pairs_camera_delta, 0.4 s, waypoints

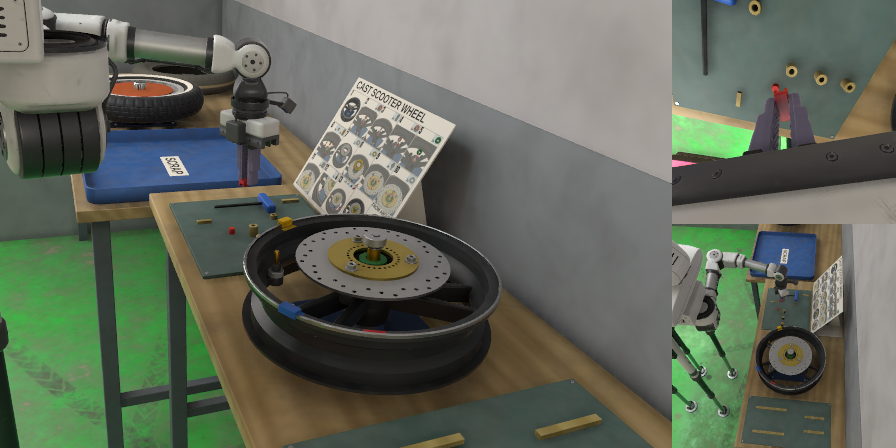R -168 -90 1226, -8 91 40, 78 31 -55, 13. Base. Camera 541, 8 -91 -40

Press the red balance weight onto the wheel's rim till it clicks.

position x=+59 y=+31 z=-131 rotation rx=-1.2 ry=+12.8 rz=+5.9 grip=-13 | base forward=+0 left=+0 turn_left=+0.0
